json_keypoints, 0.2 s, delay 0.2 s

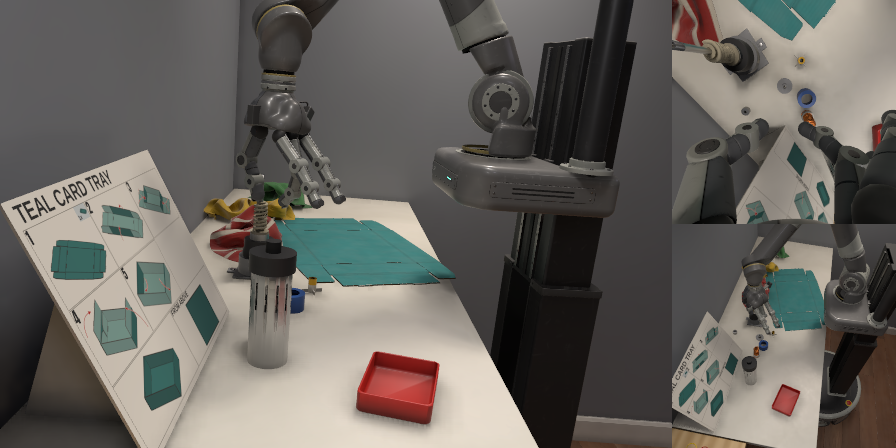R 494 142 199, 1 0 -100, -77 63 0, 39, tips 0 -33 175, 30 123 158, 0 30 177, -30 123 158. Camera 456 1182 405, -8 -97 -24, -100 6 8
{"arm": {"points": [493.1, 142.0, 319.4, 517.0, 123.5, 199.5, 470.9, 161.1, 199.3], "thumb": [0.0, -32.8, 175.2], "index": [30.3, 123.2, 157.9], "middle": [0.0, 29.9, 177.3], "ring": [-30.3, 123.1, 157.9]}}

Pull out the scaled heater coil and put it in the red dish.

{"arm": {"points": [508.0, 60.2, 366.7, 532.1, 43.1, 246.8, 484.0, 76.9, 246.7], "thumb": [0.0, -32.6, 175.8], "index": [30.3, 124.7, 157.2], "middle": [0.0, 30.8, 178.4], "ring": [-30.3, 124.6, 157.3]}}
